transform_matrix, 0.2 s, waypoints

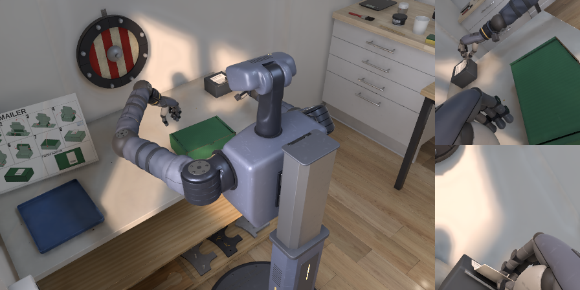R 819 -426 96, 83 1 -56, 56 0 83, 0, tips 15 42 123, 21 52 125, 4 53 125, -13 50 121, -28 50 110. L 636 12 143, 0 1 -100, -15 99 0, 36, tips 15 -22 124, 21 -73 125, 4 -72 125, -13 -73 122, -28 -75 110. Base. Camera -621 634 1143, 64 -43 -64, -58 -81 -3
right matrix: -0.004 0.565 0.825 0.819 1.000 -0.002 0.006 -0.426 0.005 0.825 -0.565 0.096; gripper: 0.000; thumb: 0.015 0.042 0.123; index: 0.021 0.052 0.125; middle: 0.004 0.053 0.125; ring: -0.013 0.050 0.121; little: -0.028 0.050 0.110
left matrix: -0.989 -0.145 0.001 0.636 -0.145 0.989 0.005 0.012 -0.002 0.005 -1.000 0.143; gripper: 0.036; thumb: 0.015 -0.022 0.124; index: 0.021 -0.073 0.125; middle: 0.004 -0.072 0.125; ring: -0.013 -0.073 0.122; little: -0.028 -0.075 0.110
base: 0.000 0.000 0.000

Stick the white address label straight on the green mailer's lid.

right matrix: -0.004 0.565 0.825 0.821 1.000 -0.003 0.007 -0.425 0.006 0.825 -0.564 0.121; thumb: 0.017 0.053 0.120; index: 0.020 0.044 0.122; middle: 0.004 0.050 0.123; ring: -0.012 0.049 0.120
left matrix: -0.989 -0.145 0.002 0.636 -0.145 0.989 0.005 0.012 -0.003 0.005 -1.000 0.143; thumb: 0.015 -0.021 0.124
